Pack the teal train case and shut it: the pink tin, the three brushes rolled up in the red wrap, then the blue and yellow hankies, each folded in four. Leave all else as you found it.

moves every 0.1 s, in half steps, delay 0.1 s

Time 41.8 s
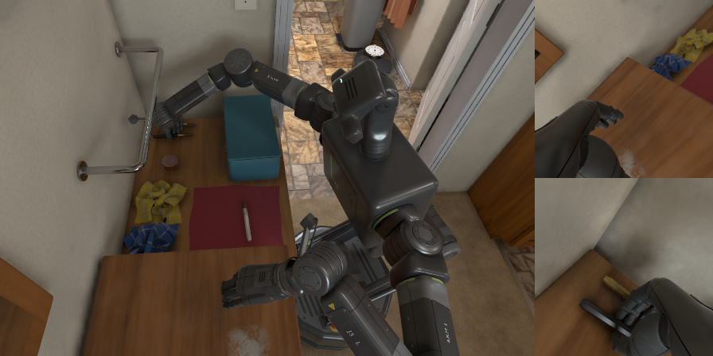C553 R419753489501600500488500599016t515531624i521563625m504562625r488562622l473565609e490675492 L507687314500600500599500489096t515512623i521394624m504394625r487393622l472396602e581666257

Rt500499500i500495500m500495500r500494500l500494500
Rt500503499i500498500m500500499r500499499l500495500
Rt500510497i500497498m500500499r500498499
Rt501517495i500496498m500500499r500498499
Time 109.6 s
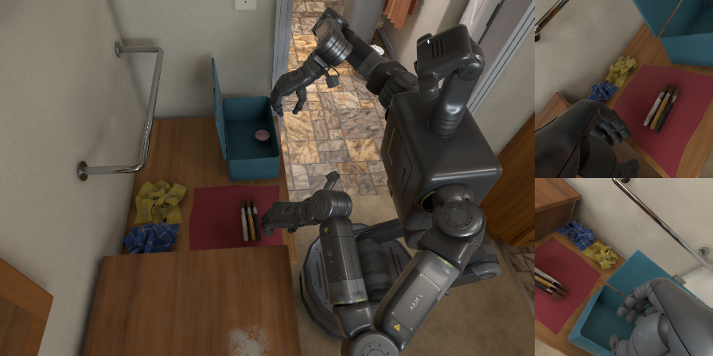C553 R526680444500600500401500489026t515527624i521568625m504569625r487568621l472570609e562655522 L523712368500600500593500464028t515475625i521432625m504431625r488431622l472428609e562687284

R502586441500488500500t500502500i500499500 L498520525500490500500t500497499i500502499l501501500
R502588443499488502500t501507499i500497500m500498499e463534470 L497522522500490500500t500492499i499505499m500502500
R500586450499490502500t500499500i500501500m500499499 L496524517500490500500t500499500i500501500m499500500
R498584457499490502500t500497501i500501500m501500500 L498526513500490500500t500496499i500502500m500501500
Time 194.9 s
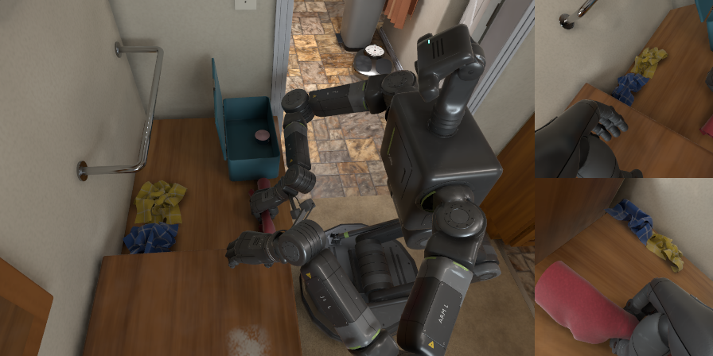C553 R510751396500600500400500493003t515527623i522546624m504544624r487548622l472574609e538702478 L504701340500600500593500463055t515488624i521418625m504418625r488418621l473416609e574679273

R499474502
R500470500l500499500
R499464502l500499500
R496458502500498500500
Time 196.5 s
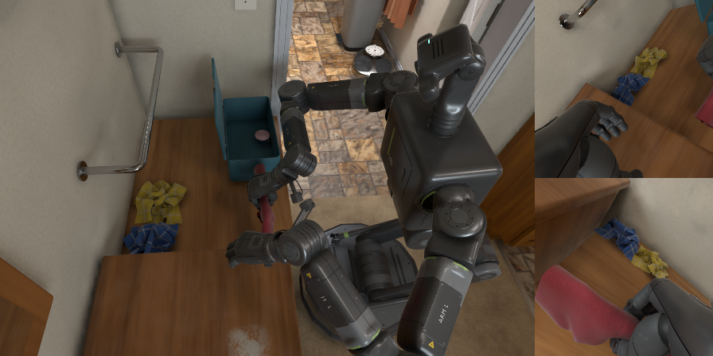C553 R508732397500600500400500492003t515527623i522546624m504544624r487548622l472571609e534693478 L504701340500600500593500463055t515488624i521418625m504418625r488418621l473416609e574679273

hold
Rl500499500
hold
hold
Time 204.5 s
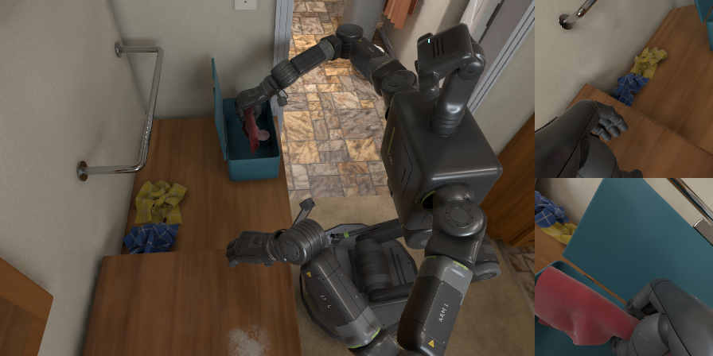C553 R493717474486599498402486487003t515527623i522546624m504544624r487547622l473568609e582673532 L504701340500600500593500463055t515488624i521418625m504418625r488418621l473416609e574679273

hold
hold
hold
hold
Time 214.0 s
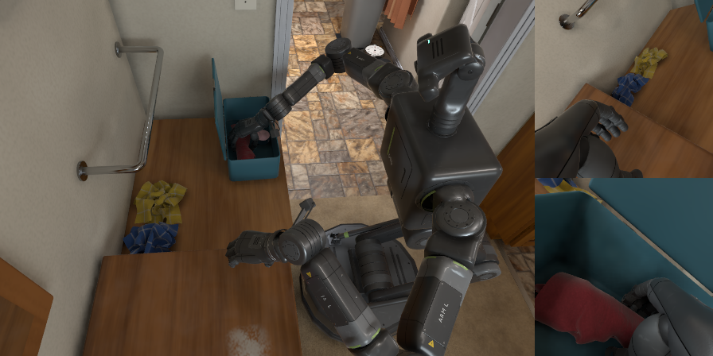C553 R490751473489599499401489491056t515511624i522582626m504583626r487583623l473587609e576685528 L505701340500600500593500463055t515488624i521418625m504418625r488418621l473416609e574679273

R504498501501500498500m500506500
R503498499t500494500m500505500
R503498499r500501500
R503496499501498498500t500505501i500497500m500499499r500496500l500496500
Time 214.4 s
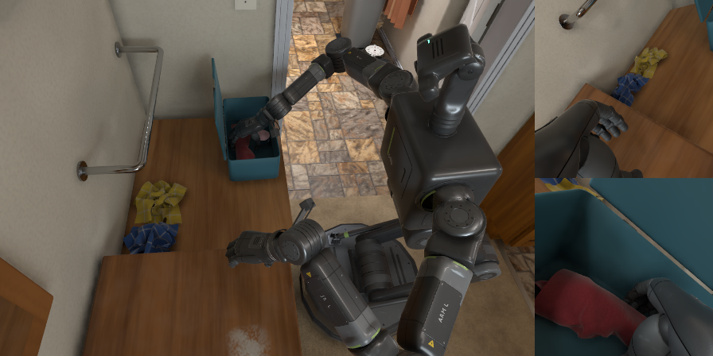C553 R491751474490600499401490491072t515500623i521587625m504588626r487588621l472590609e577685528 L504701340500600500593500463055t515488624i521418625m504418625r488418621l473416609e574679273

R503496499499498497500t500512501i500494500m500497499r500494500l500494500
R503496499t500518500i500491500m500495499
R506498499t500502500i500503500m500501500r500503500l500503500
R506498499501500498500m500502501l500506500
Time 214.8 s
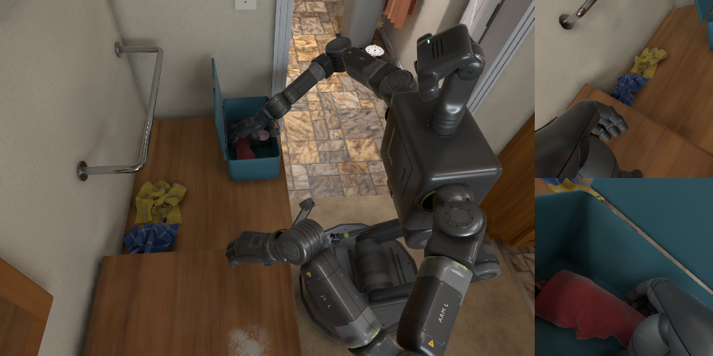C553 R491751474492600499401492490058t515510625i521582625m504585625r487583621l472584609e577684528 L504701340500600500593500463055t515488624i521418625m504418625r488418621l473416609e574679273

R504496501
R503496499i500502500
hold
R503498499
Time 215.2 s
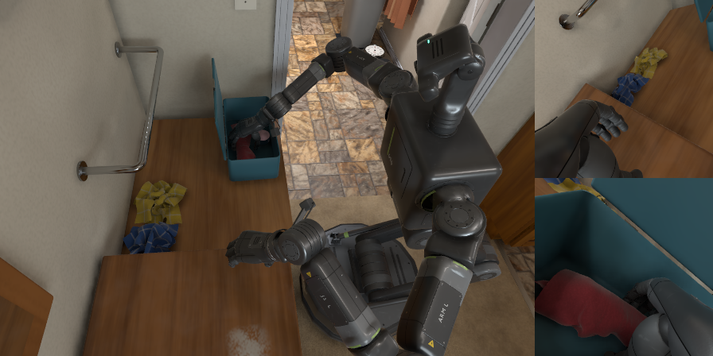C553 R492750474492600499401492490065t515507624i521587625m504587625r487587621l472590609e577684529 L504701340500600500593500463055t515488624i521418625m504418625r488418621l473416609e574679273

hold
hold
hold
R503490499
R503482499
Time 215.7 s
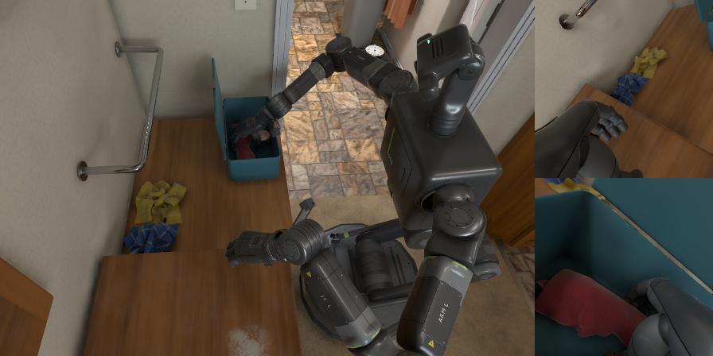C553 R492750474493600499401493490066t515507624i521588625m504587625r487587621l472590609e577684529 L504701340500600500593500463055t515488624i521418625m504418625r488418621l473416609e574679273

R503474499
R503472499
R500468500
R502464501
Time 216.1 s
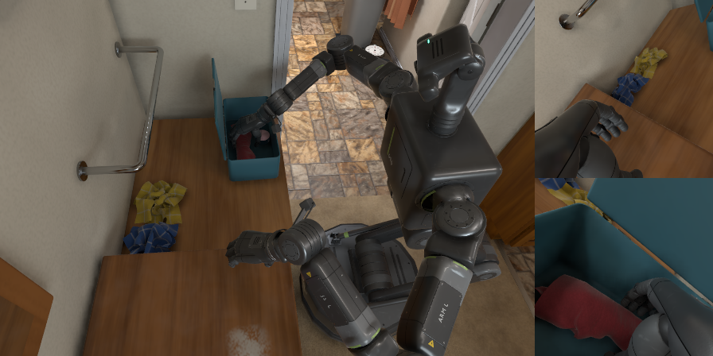C553 R493746474492600499401492490066t515507624i521588625m504587625r487587621l472590609e577682529 L504701340500600500593500463055t515488624i521418625m504418625r488418621l473416609e574679273

R503456499499498497500
R506450499
R506442499
R506438499501498498500
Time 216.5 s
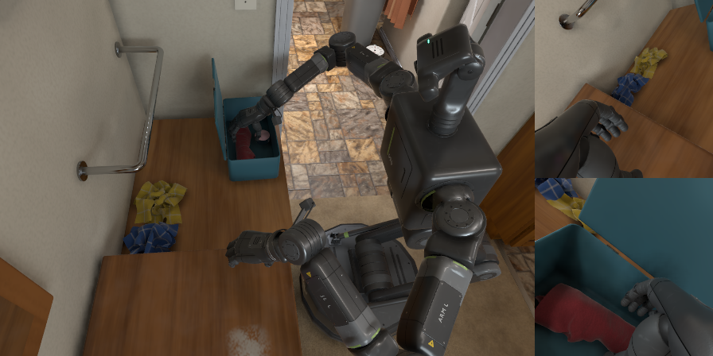C553 R493737474494600499401494489066t515507624i521588625m504587625r487587621l472590609e578680530 L504701340500600500593500463055t515488624i521418625m504418625r488418621l473416609e574679273

R507438497
R509442497499498497500
R515448488501498496500
R519452476501496496500
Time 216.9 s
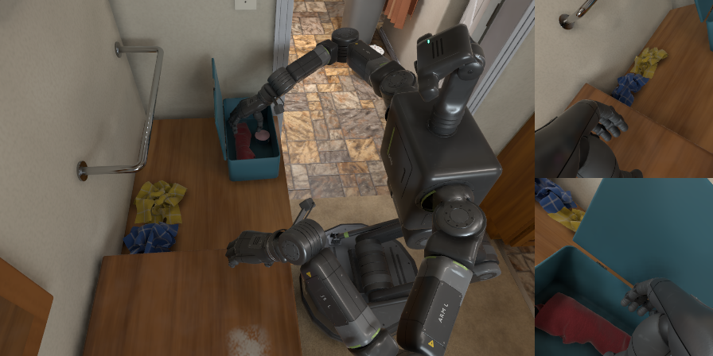C553 R494725473495600499401495488066t515507624i521588625m504587625r487587621l472590609e579676531 L504701340500600500593500463055t515488624i521418625m504418625r488418621l473416609e574679273

R524456461501496496500
R528458451502496494500
R528462451502496494500e474492492
R525470459
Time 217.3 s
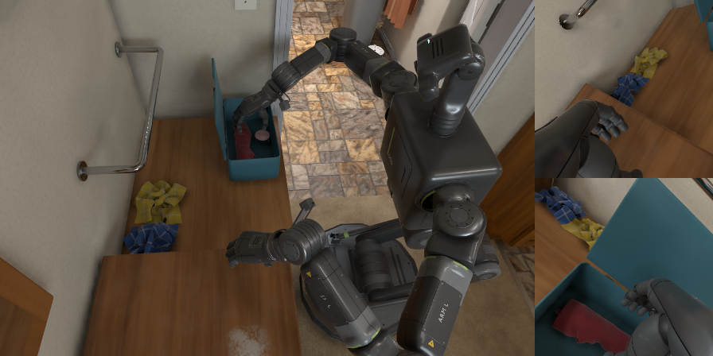C553 R499716465499600500401499485066t515507624i521588625m504587625r487587621l472590609e576675530 L504701340500600500593500463055t515488624i521418625m504418625r488418621l473416609e574679273

R517482475499498497500
hold
hold
hold
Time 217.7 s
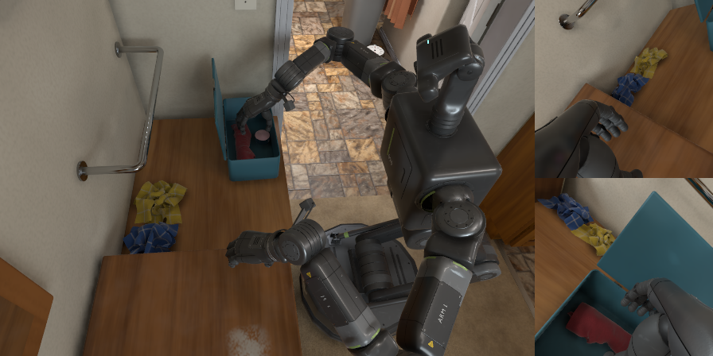C553 R502713461500600500401500484066t515507624i521588625m504587625r487587621l472590609e573674529 L504701340500600500593500463055t515488624i521418625m504418625r488418621l473416609e574679273

hold
R500498476500502500500t500503500i500497500m500497500r500497500l501497500
R499498451500504500500t500509500i500491500m500492500r500491500l501492500
R497498430t500512500i500488500m500488500r500488500l500488500
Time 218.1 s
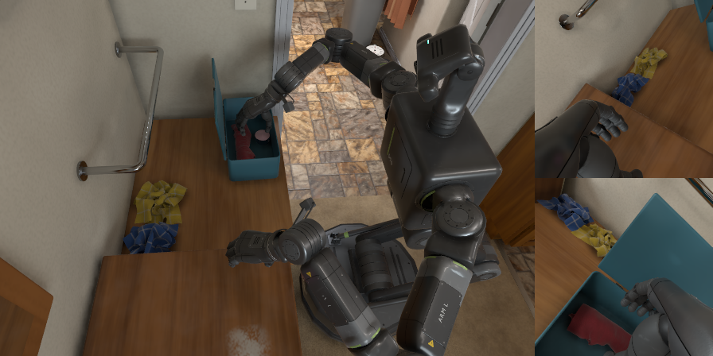C553 R502713458501600500401501485063t515508624i521586625m504586626r487586621l473587609e571674528 L505701340500600500593500463055t515488624i521418625m504418625r488418621l473416609e574679273

R497498423502504501500t500512500i500488500m500488500r500488500l500489500
R496498417502504501500t500501500i500499500m500499500r500495500l500495500
R495498419500504500500t500506499i500497499m500499499r500496500l500496500
R487506423500504500500t500502500i500497500m500497500
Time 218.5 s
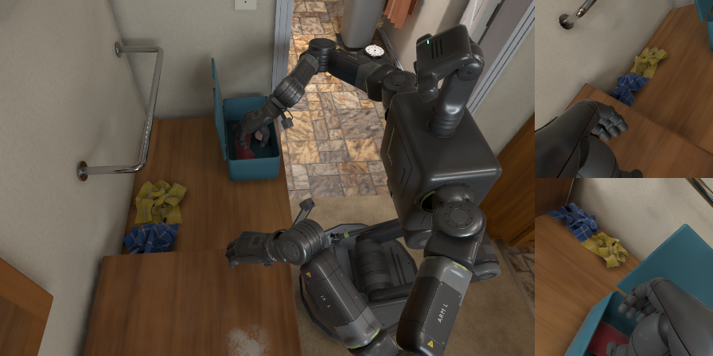C553 R501713442500600500401500487043t515518624i521576625m504576626r487574621l473576609e557679519 L504701340500600500593500463055t515488624i521418625m504418625r488418621l473416609e574679273

R479514425499504502500t500504500
R470524426499504502500t500502500i500499500m500499500e447516435
R465530430500504500500t500510498i500496499m500498499
R465530438t500501500i500499500m500499500
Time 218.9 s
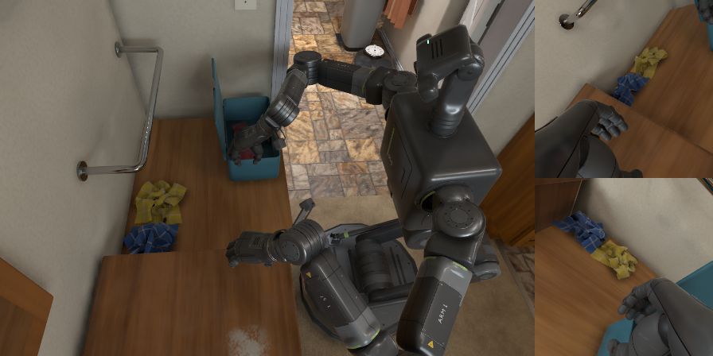C553 R495717426500600500400500490035t515522624i521572625m504573625r487572621l472574609e545682505 L504701340500600500593500463055t515488624i521418625m504418625r488418621l473416609e574679273

R470528448500502500500t500505499i500497500m500497500
R484516470t500495501i500501501m500500501
hold
Rm500501500
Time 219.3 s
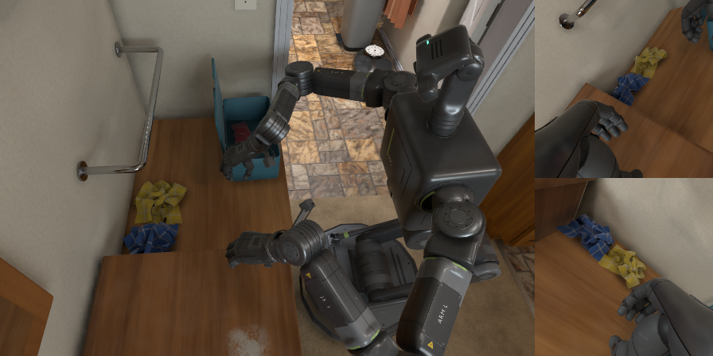C553 R490722417501600500400501492031t515525624i521570625m504571625r487572621l472574609e539685495 L504701340500600500593500463055t515488624i521418625m504418625r488418621l473416609e574679273

R502498504499500502500
R502498501
hold
B502503505
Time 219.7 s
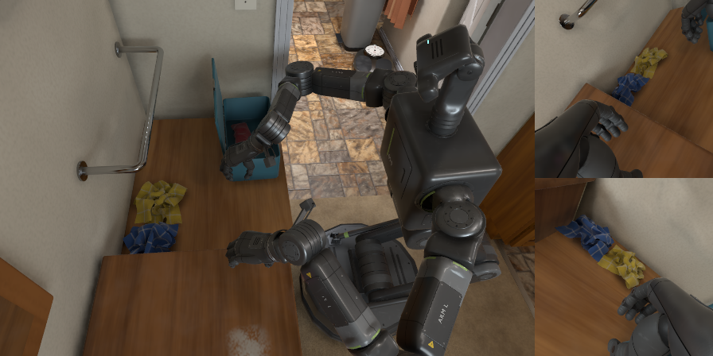C553 R490722417500600500400500492034t515522624i521571626m504572625r487572621l472574609e539686495 L504701340500600500593500463055t515488624i521418625m504418625r488418621l473416609e574679273

B506511520
B512521537
B516528549
B516528549
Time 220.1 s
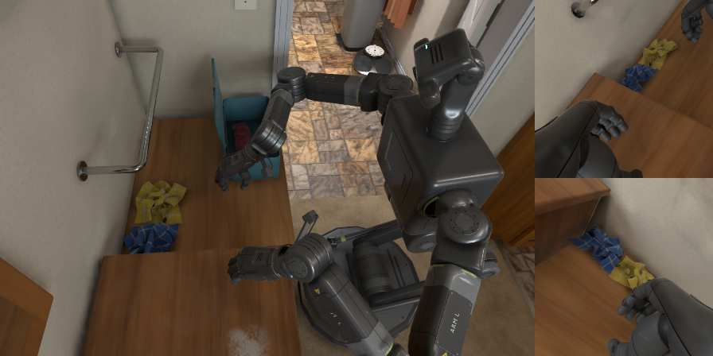C553 R486722403500600499401500484034t515522624i521571626m504572625r487572621l472574609e532686486 L506700326500600500595500469055t515488624i521418625m504418625r488418621l473416609e579679267

B512522538
B506511518
hold
hold
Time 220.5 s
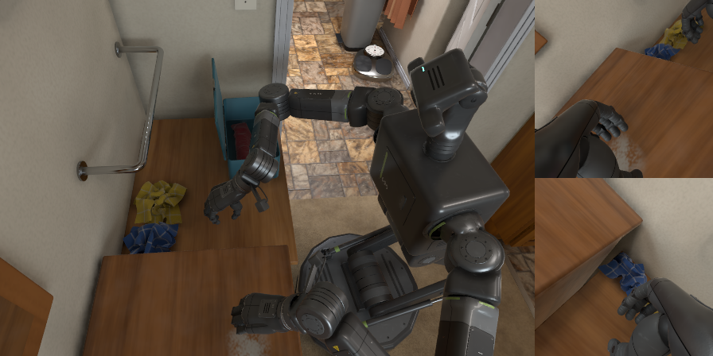C553 R483722380500600501403500475034t515522624i521571626m504572625r487572621l472574609e518686465 L510701306500600501598501478055t515488624i521418625m504418625r488418621l473416609e590679253

hold
hold
hold
hold
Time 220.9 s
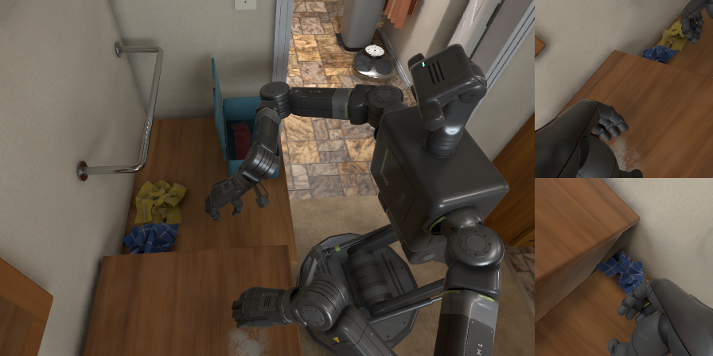C553 R483722382500600500403500476034t515522624i521571626m504572625r487572621l472574609e519686466 L510701308500600500598500478055t515488624i521418625m504418625r488418621l473416609e589679253

hold
hold
R501498503
hold
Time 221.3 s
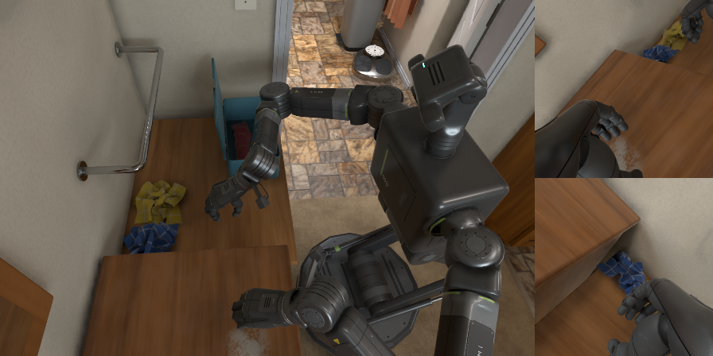C553 R483722382500600500403500476034t515522624i521571626m504572625r487572621l472574609e518686466 L510701307500600500598500478055t515488624i521418625m504418625r488418621l473416609e589679253

R492504502t500502500i500498500m500499500r500499500l500499500
R474514506500498500500t500506499i500496499m500498499
R452524511500496500500t500501500i501500500m500499500
R435532514500496500500i500501500
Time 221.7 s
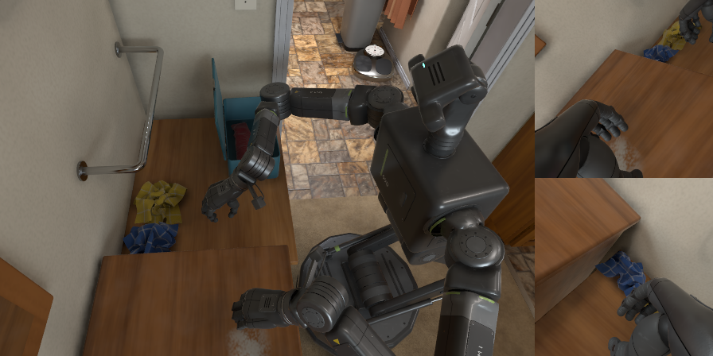C553 R479724382500600500403500475029t515525624i521568625m504570625r487571621l472573609e519686466 L510701307500600500598500478055t515488624i521418625m504418625r488418621l473416609e589679253

R426536513499496502500
R423538513499494502500
R424538511
R430534510499496502500e495504482
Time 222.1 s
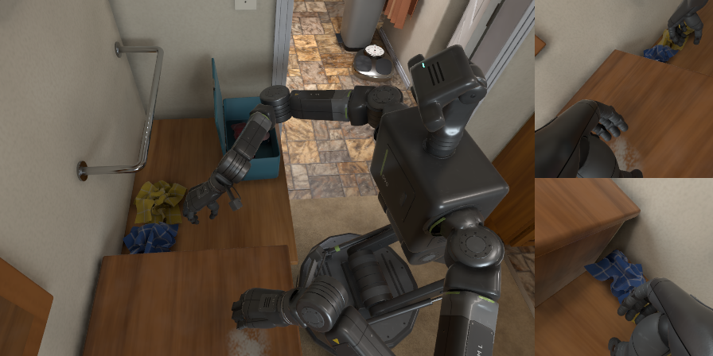C553 R464732385501600500404501471032t515524624i521570625m504571625r487571621l472573609e519688465 L510701307500600500598500478055t515488624i521418625m504418625r488418621l473416609e589679253

R435532507499496502500e493502478
R441528506499496502500
R447528503499496502500
R448524501499494502500
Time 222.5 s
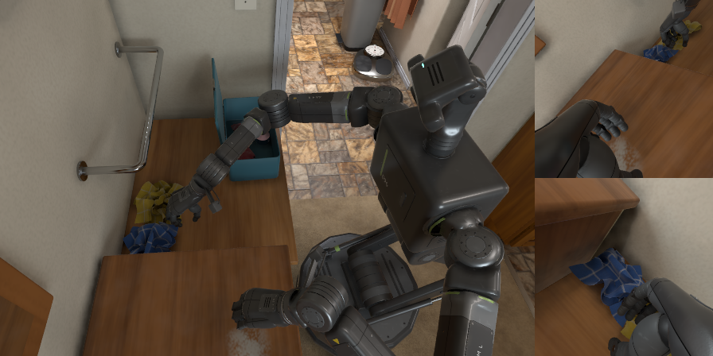C553 R450739386501600500405501469032t515524624i521570625m504571625r487571621l472573609e518689461 L510701307500600500598500478055t515488624i521418625m504418625r488418621l473416609e589679253

R453522502
R456520501501496503500
R463518501
R470514501499498502500
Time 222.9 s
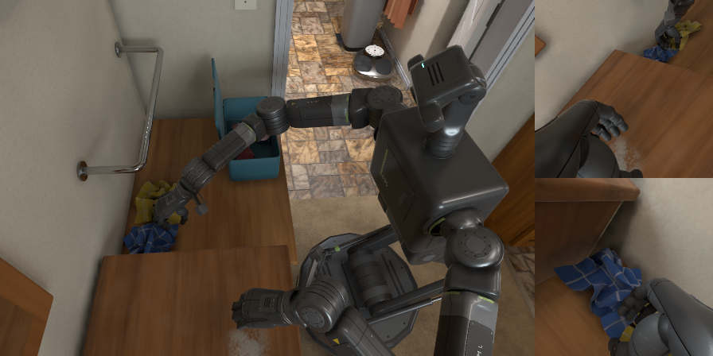C553 R440745386500600500406500465032t515524624i521570625m504571625r487571621l472573609e516691454 L510701307500600500598500478055t515488624i521418625m504418625r488418621l473416609e589679253

R482508502
R492504502
hold
hold
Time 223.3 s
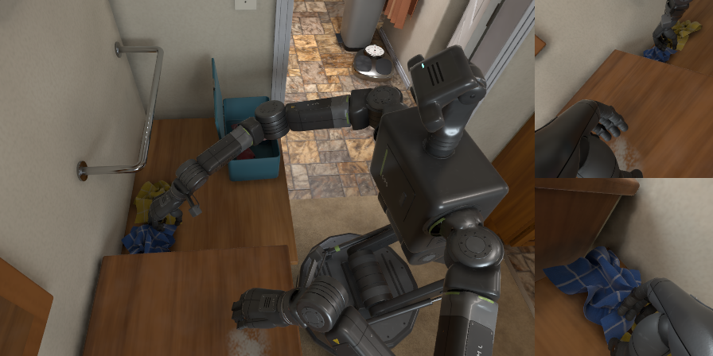C553 R436747386500600500406500465032t515524624i521570625m504571625r487571621l472573609e516691450 L510701307500600500598500478055t515488624i521418625m504418625r488418621l473416609e589679253

hold
R501504503500498500500t500501500i500499500m500498500r500499500l500498500
R502510504500496500500t500503500i500498500m500499500r500494500l500494500
R501516506500496500500t500508498i500496499m500498499
R501516506500496500500t500501500i500499500m500499500r500497500l500498500
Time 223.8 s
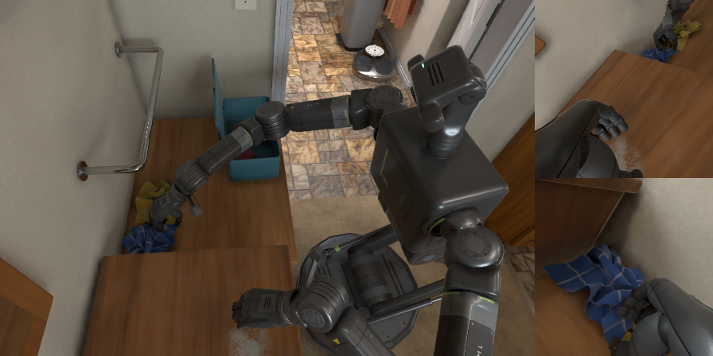C553 R437748386500600500407500463029t515525624i521569625m504569625r487568621l472569609e516692450 L510701307500600500598500478055t515488624i521418625m504418625r488418621l473416609e589679253

R499516504500496500500t500505499i500497500m500498500r500497500l500497500
R501512503t500498501i500501501m500501501r500501500l500501500
R501506503500498500500t500497501m500500501r500503500l500503500
Rm500501500
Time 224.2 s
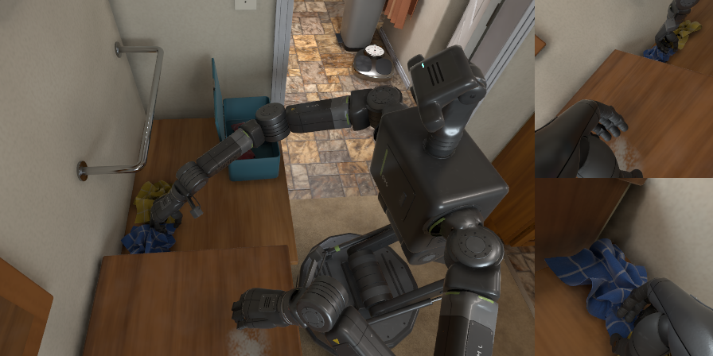C553 R436752387500600500408500461024t515529624i521567625m504568625r487565621l472567609e517693450 L510701307500600500598500478055t515488624i521418625m504418625r488418621l473416609e589679253

hold
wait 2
R502500501
hold
R503502502
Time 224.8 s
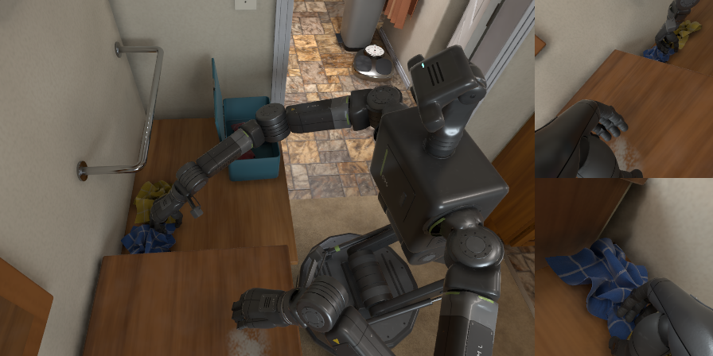C553 R436752387500600500408500461028t515525624i521568626m504569625r487569621l472571609e517693449 L510701307500600500598500478055t515488624i521418625m504418625r488418621l473416609e589679253

hold
R502502501m500499500
hold
hold
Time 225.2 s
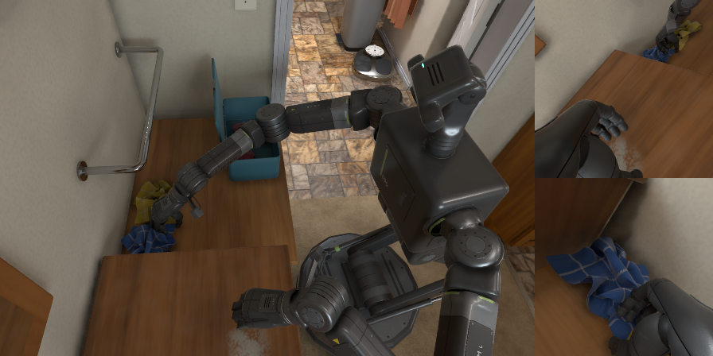C553 R436753387500600500408500461028t515525625i521568626m504568625r487569621l472571609e517694449 L510701307500600500598500478055t515488624i521418625m504418625r488418621l473416609e589679253

hold
Rt500502500i501498500r500499500l500499500
Rt500506500i500494500m500496501r500495500l500495500
Ri500494500
Rt500505500i500493500m500495500r500495500l500494500
Rt500505500i500493500m500494500r500495500l500494500
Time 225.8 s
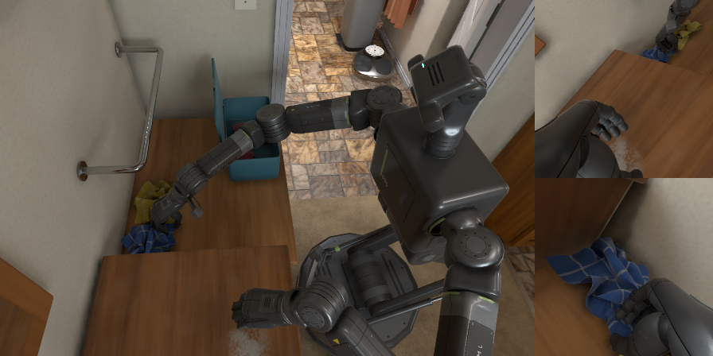C553 R436752387500600500408500461018t515530625i521562626m504564626r487564621l472566609e517694449 L510701307500600500598500478055t515488624i521418625m504418625r488418621l473416609e589679253

Rt500505500i500493500m500494500r500495500l500494500
Rt500505500i500493499m500495500r500495500l501494500
Rt500505500i500493499m500495500r500495500l501494500
R502500501t500505500i500494499m500495500r500495500l500494500
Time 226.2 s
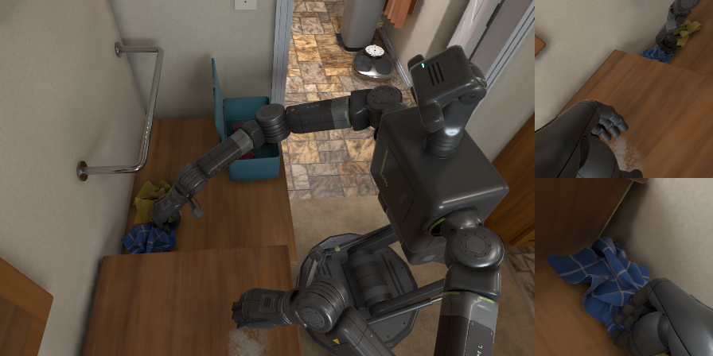C553 R436753387500600500408500461005t515536625i521554626m504558625r487558621l472559609e517694449 L510701307500600500598500478055t515488624i521418625m504418625r488418621l473416609e589679253

R502502501t500505500i500495500m500495500r500495500l500494500
Rt500506500i500496500m500495500r500495500l500494500
Rt500507499i500496499m500495500r500495500l500495500
Rt500508499m500494500r500495500
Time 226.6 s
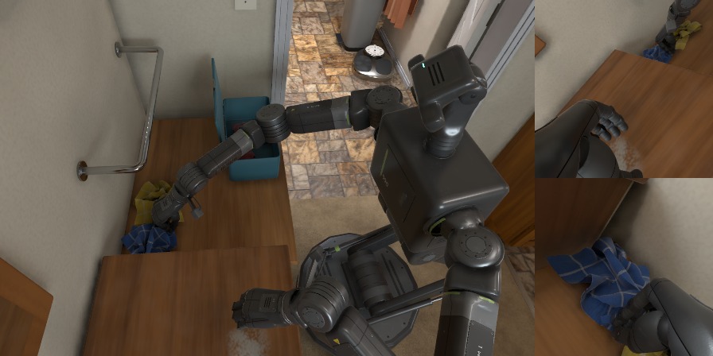C553 R436753387500600500408500461000t515539625i521550626m504552626r487552622l472551610e517694449 L510701307500600500598500478055t515488624i521418625m504418625r488418621l473416609e589679253

R502500504i500498499m500499499r500496500
Rt501515495i499493497m500497498r500497500
Rt503525490i498487495m500495497
Rt504530486i498485493m500493496
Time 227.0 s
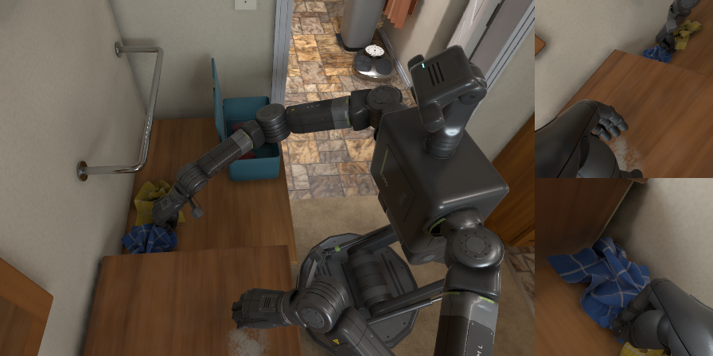C553 R436753387500600500408500461000t514541625i521548625m504549625r487547622l472549610e517694449 L510701307500600500598500478055t515488624i521418625m504418625r488418621l473416609e589679253

R502500501t505528487m501494497
hold
R502500501
hold
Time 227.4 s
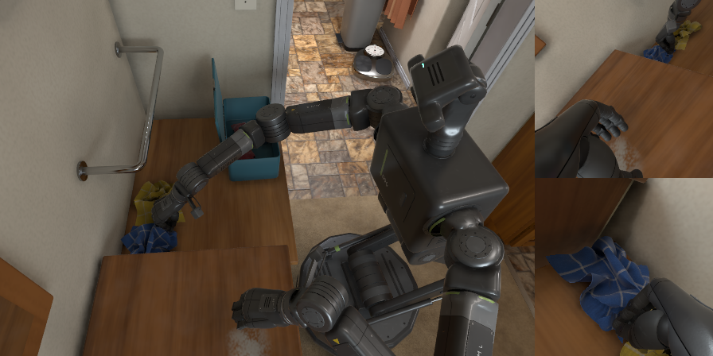C553 R436753387500600500408500461000t513545624i521549625m505549625r487547622l472549610e517694449 L510701307500600500598500478055t515488624i521418625m504418625r488418621l473416609e589679253

hold
R502502501
hold
hold
R502500501
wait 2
R502494501
R503490499
R503482499
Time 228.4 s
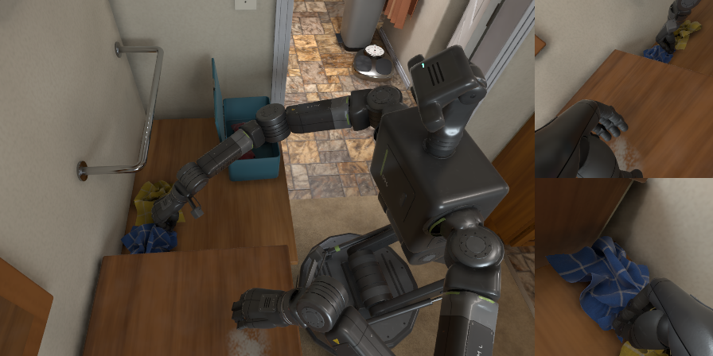C553 R436752387500600500408500461000t513545624i521549625m505550625r487547622l472549610e517694449 L510701307500600500598500478055t515488624i521418625m504418625r488418621l473416609e589679253

R504478501
R506478502
R509482501
R512484503
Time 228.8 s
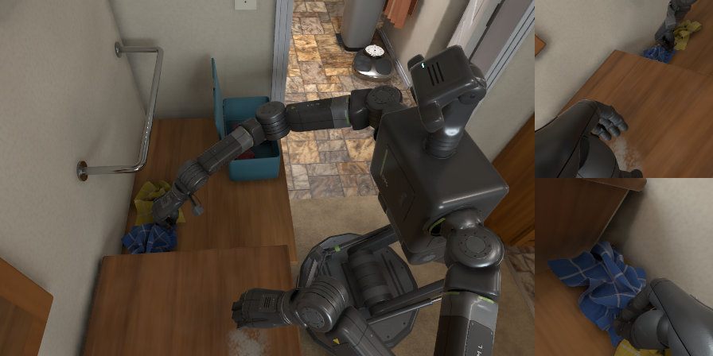C553 R437749387500600500408500461000t513545624i521549625m505550625r487547622l472549610e517693451 L510701307500600500598500478055t515488624i521418625m504418625r488418621l473416609e589679253

R519484504
R530486506t503505498i500496498m500499499r500502500l500501500
R539486507t503503499i500499499r500504500l500504500
R543488508t502501499i501500500m499500500
